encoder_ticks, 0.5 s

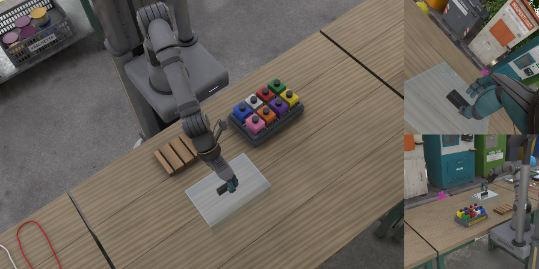R joints 21 19 6 99 15 27 -26, 558 -103 119, 1 0 -100, 100 -3 1, 28, tips 13 19 105, 20 60 106, 6 60 106. Torso joints 521. Base. Camera 1025 -375 1285, -47 23 -85, 57 81 -10
2292,2261,2119,3173,2221,2356,1754,28,13,19,105,20,60,106,6,60,106,521,0,0,2048

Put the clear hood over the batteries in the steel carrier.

2302,2286,2130,3193,2236,2313,1732,28,13,19,105,20,60,106,6,60,106,521,0,0,2048
